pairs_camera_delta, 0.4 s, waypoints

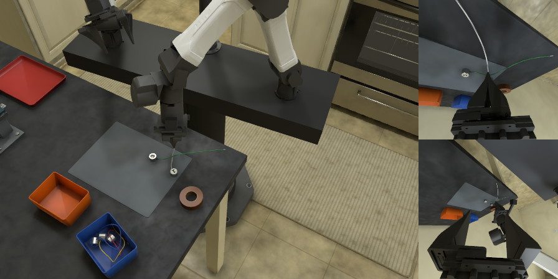R -247 -259 1051, 33 90 28, 95 -32 -8, 75. L -95 12 1046, -1 89 46, 100 -1 3, 0. Camera 876, 0 -61 -79

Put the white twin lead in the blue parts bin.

R: position x=+0 y=+0 z=+0 | L: position x=+2 y=-2 z=-3 rotation rx=+0.1 ry=+0.1 rz=-0.1
